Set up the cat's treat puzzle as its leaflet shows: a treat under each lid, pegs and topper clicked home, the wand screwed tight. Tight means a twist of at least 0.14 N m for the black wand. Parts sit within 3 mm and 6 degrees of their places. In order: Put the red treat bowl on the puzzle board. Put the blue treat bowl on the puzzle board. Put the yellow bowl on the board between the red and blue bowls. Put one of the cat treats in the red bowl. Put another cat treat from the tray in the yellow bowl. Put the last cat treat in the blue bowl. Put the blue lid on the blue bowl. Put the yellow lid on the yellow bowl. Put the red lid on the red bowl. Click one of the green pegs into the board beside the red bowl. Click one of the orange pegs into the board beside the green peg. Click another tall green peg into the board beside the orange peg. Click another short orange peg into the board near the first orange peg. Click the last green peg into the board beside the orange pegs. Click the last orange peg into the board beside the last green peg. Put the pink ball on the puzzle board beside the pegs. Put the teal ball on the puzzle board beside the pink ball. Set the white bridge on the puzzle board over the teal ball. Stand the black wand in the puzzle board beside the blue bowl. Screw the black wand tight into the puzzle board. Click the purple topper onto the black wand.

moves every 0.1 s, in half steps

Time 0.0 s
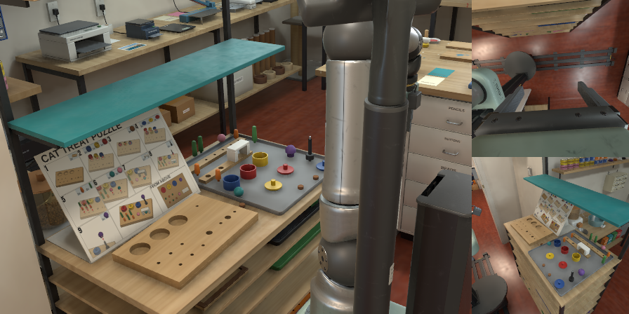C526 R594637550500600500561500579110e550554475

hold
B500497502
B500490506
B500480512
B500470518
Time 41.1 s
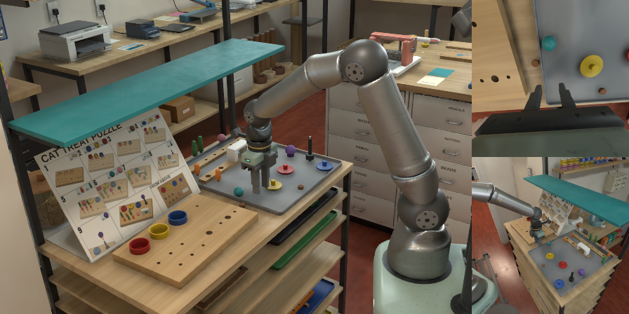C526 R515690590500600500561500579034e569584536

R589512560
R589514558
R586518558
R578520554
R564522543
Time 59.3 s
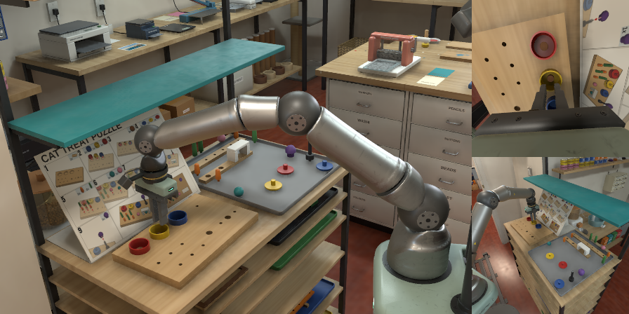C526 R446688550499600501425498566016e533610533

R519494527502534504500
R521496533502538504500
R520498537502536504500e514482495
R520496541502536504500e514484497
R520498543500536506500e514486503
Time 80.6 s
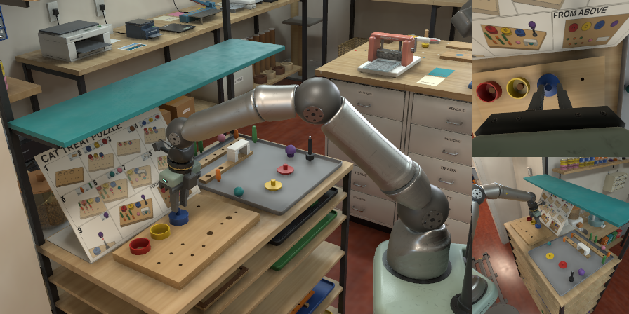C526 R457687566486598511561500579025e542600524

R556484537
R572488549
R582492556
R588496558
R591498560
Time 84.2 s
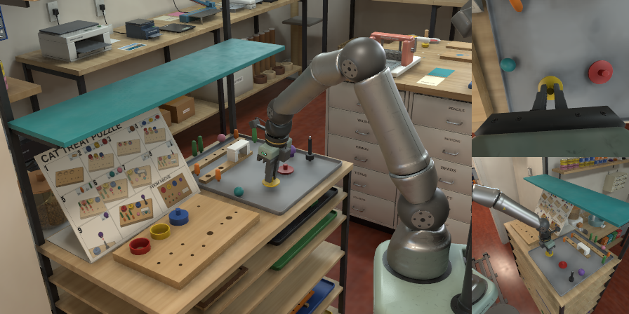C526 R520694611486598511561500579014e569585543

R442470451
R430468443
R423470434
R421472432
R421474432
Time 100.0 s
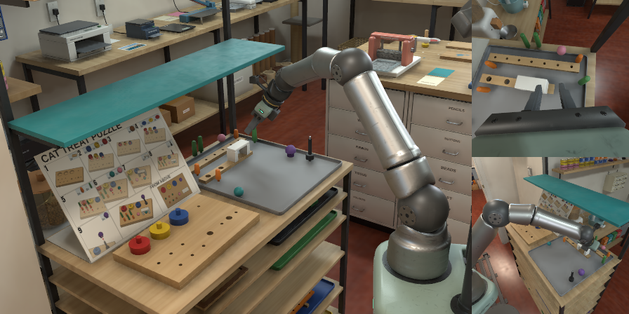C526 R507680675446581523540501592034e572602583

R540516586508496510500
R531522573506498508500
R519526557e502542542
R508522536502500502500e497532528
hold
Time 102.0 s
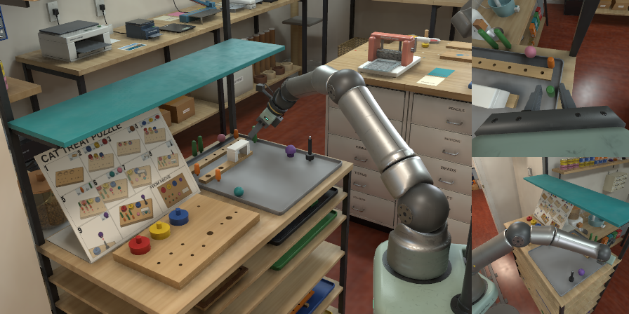C526 R509693695441577524538500592023e572620600

hold
hold
hold
R500490500
R500480500
R500470500
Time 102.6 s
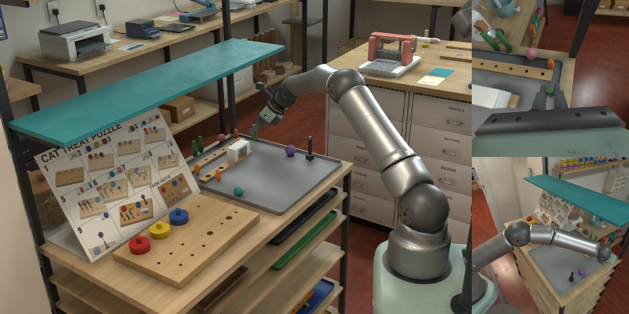C526 R508691695441577525538500592015e572619599

R500466496
R493460476
R486454453
R477454431
R474458417
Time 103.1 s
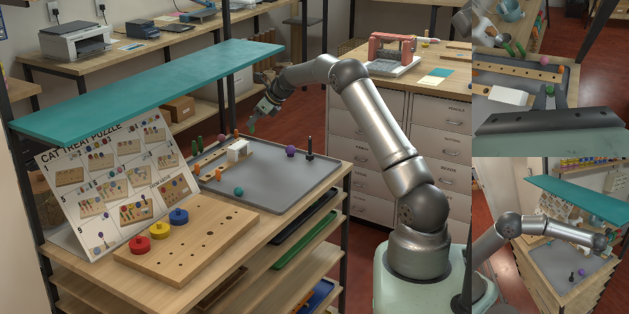C526 R506680686441577525538500592015e572609591

R470462407
R468468402
R464478400
R463486398
R463494398
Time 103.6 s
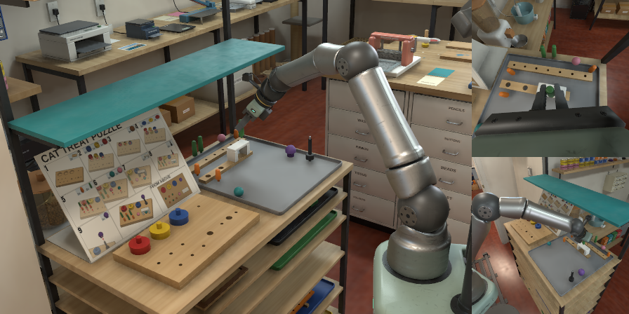C526 R496672659441577525538500592015e573594572

R463498398
R463500398
R465502398
R465504398
R465506398
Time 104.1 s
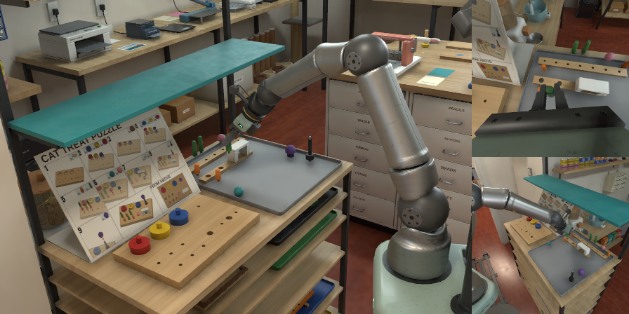C526 R486673631441577525538500592015e575586556

R463506398
R465508398
R465510398
R465508396
R463510396
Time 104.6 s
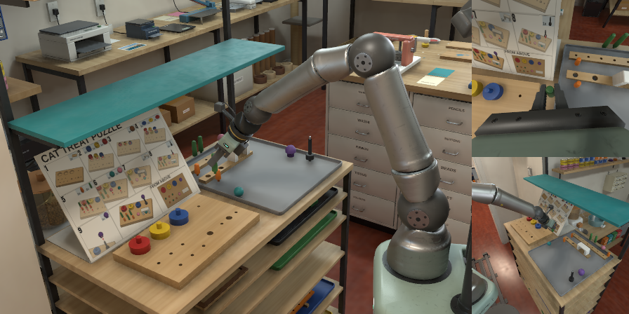C526 R476675602441577525538500592015e574583543

R463510398
R465512398
R465510398e479502437
R465512398e477506431
R463512396
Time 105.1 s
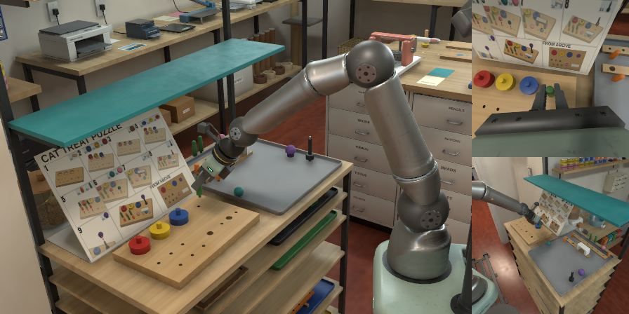C526 R467678574441577524538500592015e570583527

R463512396
R461512398
R461514398
R461516398
R461516398
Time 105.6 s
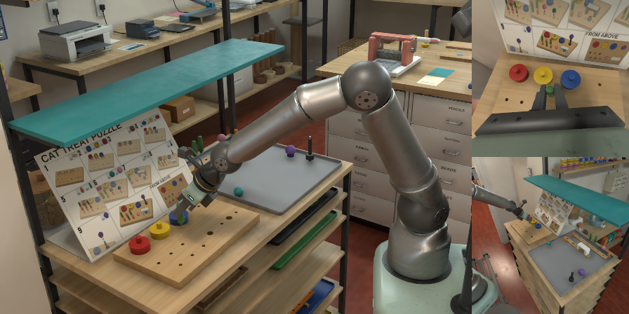C526 R456681546441577525538500592015e563588507

R462518400
R464516408500500502500
R468516416
R473512433
R480510449
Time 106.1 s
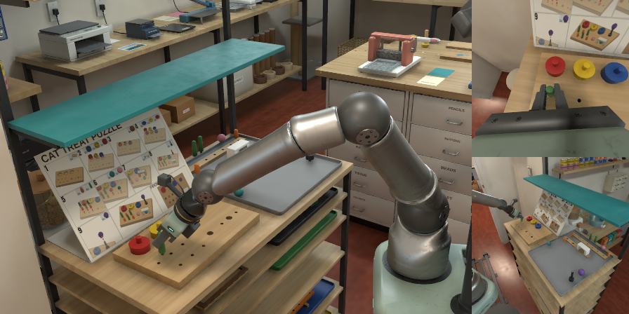C526 R447685524440576525538500592015e559597489

R489506473
R496502490
hold
hold
R500504502498500498500
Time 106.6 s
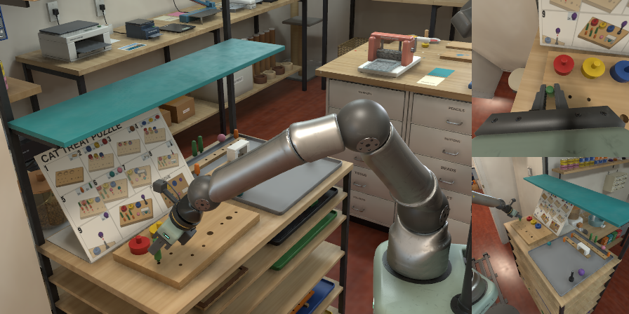C526 R445686518440576525538500592015e558599487

R500508504
R498508504
R500508502
R500510500
R500510500
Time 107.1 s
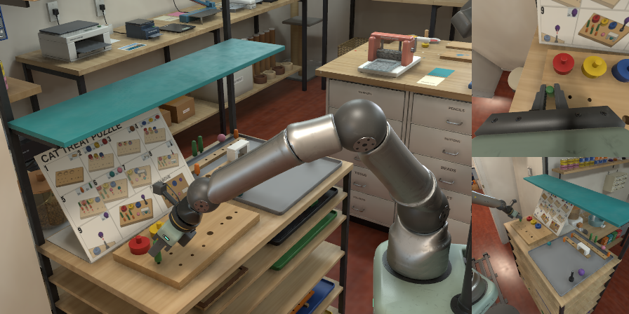C526 R445689519441577524538501592015e557599487

R500514500
R500516500
R500516500
R500518500
R500516500
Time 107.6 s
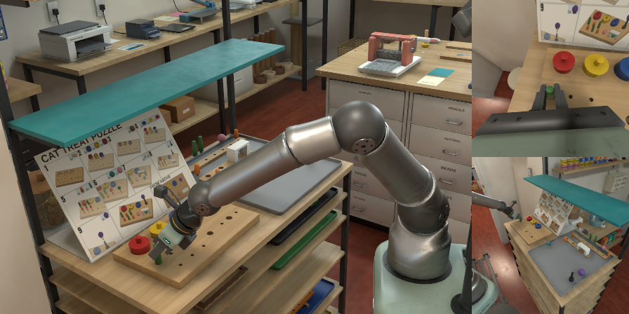C526 R445691519441577524538501592015e556600487

hold
hold
R500504500
R500498500
hold
hold
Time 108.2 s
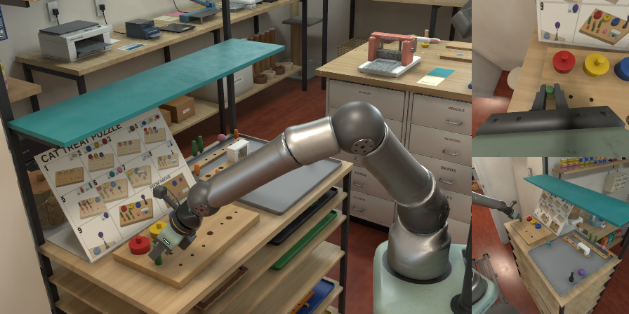C526 R445691519441577524538500592015e556600487

R500498500500500500514
R500498500500500500513
hold
hold
R504490498
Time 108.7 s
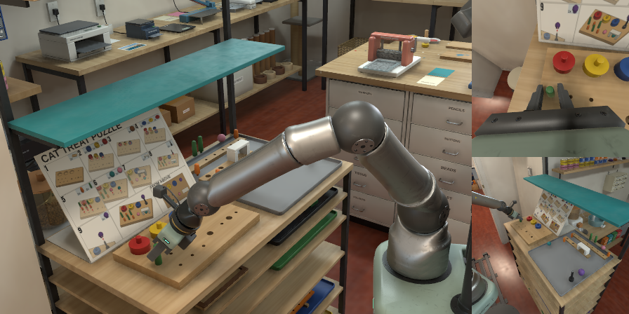C526 R445690519441577524538500592028e556600487

R510472496e518490493
R518460501
R526458509498500498500
R533460529498500496500
R536468554498500494500
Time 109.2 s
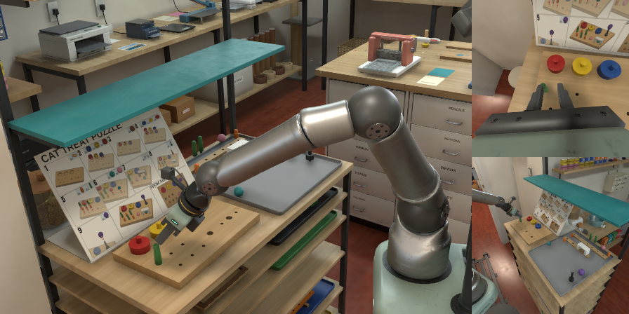C526 R452680523442578523538501593028e564594490

R537480578496500492500
R536488594496500492500
R536494600496500490500
R534498602496500490500
R531502604496500492500
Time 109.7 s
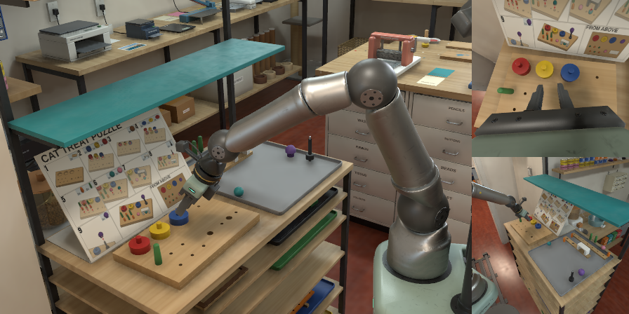C526 R462677549449584520538501592028e566586508

R531504604496500492500
R529506605496500490500e488500550
R527506605496500492500
R527510605498500492506
R527510605498500492500
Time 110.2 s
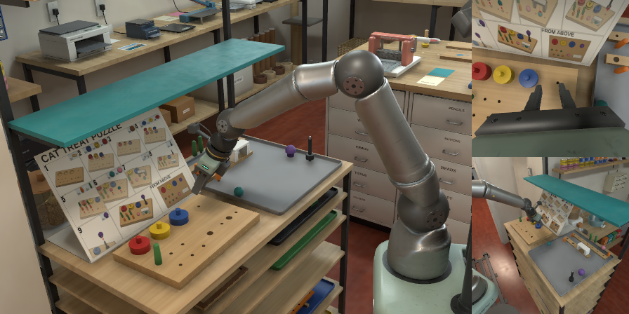C526 R470679578456588518538500593034e563586523

R527512603496500490500
R529512603496500490500
R529514603496500492500
R527516603496500492500
R528520601496502492500e466528551
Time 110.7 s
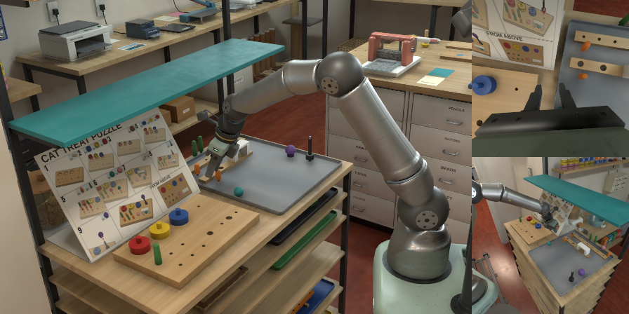C526 R477683607464592514538500593034e556590538

R526524595496500492500e464532550
R520526585498500494500
R515528573500500496500
R510522546500500498500
R505510520
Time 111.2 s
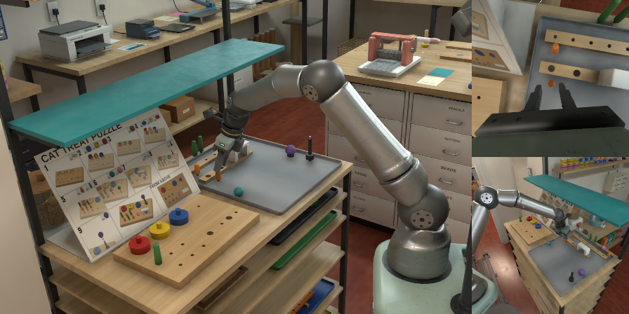C526 R482690626468594513538500593034e549598551

hold
hold
hold
R492518502
R486534503
R488534505
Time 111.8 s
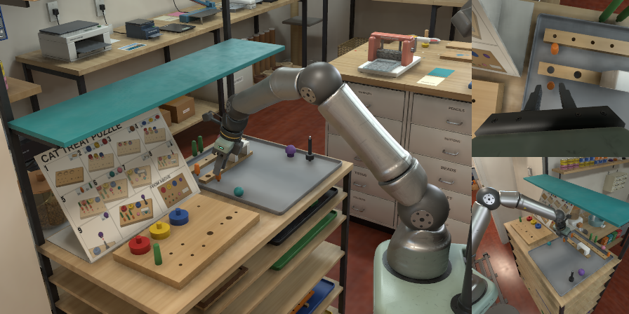C526 R480694626468594513538500593034e547600552

R492524504
R494516502
R498510502
R500504500
hold
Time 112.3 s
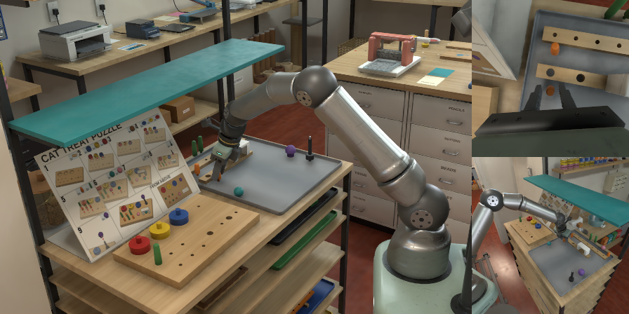C526 R479698627468594513538500592034e545602554

hold
R500500500500500500466
hold
hold
hold
R500498500
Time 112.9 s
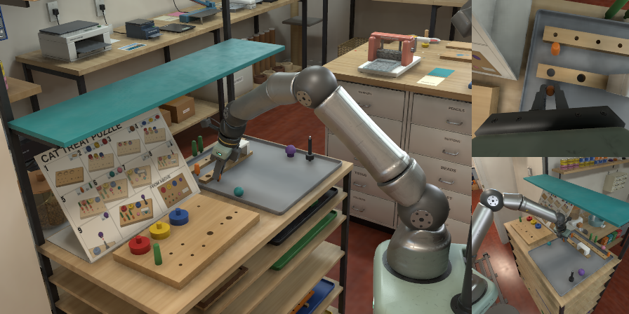C526 R479698627468594513538500592016e545602554

R500488500
R500478498
R497474478
R492476456
R487476433
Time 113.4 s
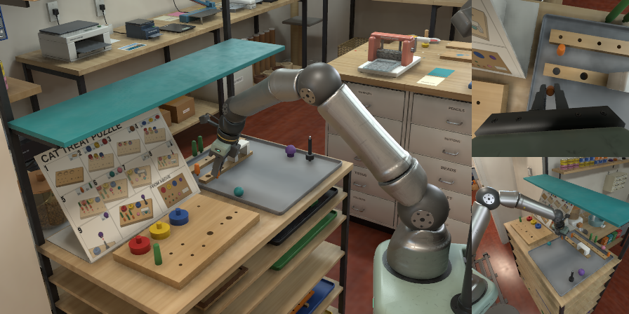C526 R478693623468594513538500592016e547599549

R486480417
R482482403
R481482397e515478435
R479486395
R477488393
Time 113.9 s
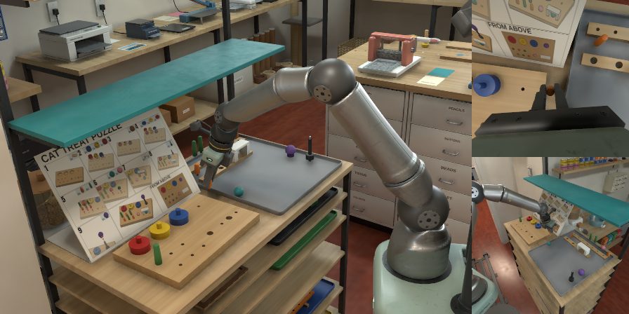C526 R473688595468594513538500592016e552592533

R479492395
R477494395
R475496395
R473500395
R471502397
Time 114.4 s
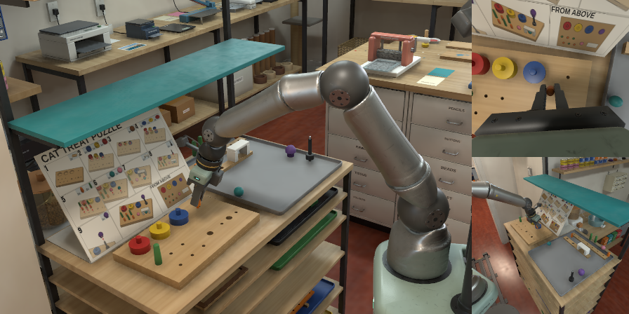C526 R466686566468594513538500592016e556590519

R467504396e495512444
R465508396
R464512400
R466514410
R468514418
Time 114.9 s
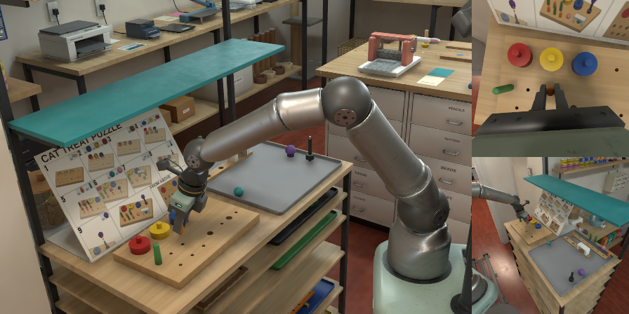C526 R457689539468594513538500592016e553595505

R473514433
R478512449
R487506471
hold
hold
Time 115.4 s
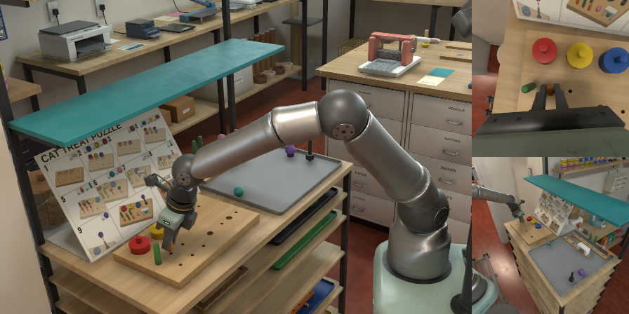C526 R452691527468594513538500592016e551598500

R502502500502500502500
R502506500
R502508500502500502500
R500510502
R500510502
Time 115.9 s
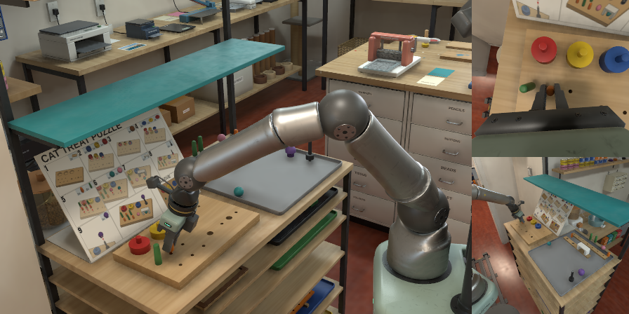C526 R453692527467593514538499592016e551598499

R500510502
R500512500
R500516500
R500518500
R500518500
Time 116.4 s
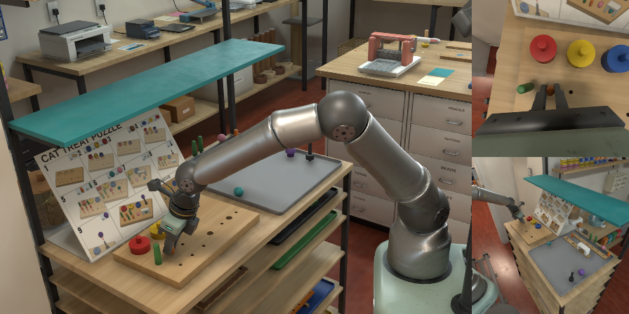C526 R453695528466593514538500592016e550599499

hold
hold
R500502500
R500496500
hold
R500494500
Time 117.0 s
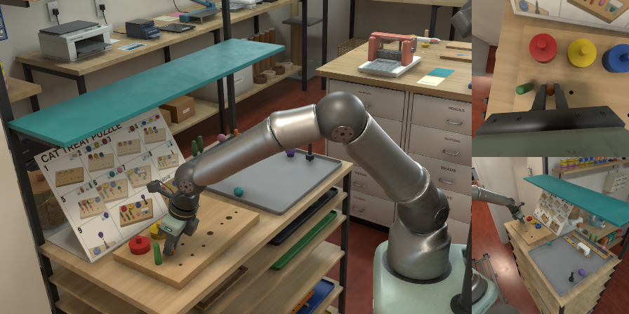C526 R453695528467593514538499592016e550599499

hold
hold
R500494500500500500515
R500494500500500500512
R502496500
hold
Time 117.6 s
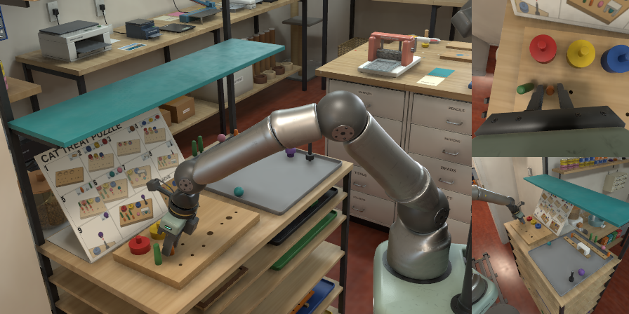C526 R453694528467593514538499592028e550599499

R502492498
R504474496
R512460507
R517460525502502500500
R522464549502506502500
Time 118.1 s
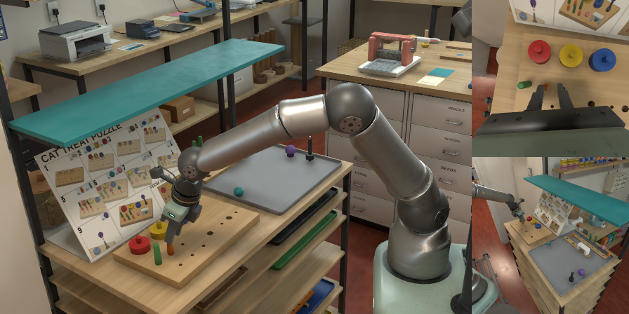C526 R456686531467593515539499592028e554595500

R523470569504510504500e519482515
R524474591504512504500e513486519
R524480599506512504500
R523486607506512504500
R521490607506512504500
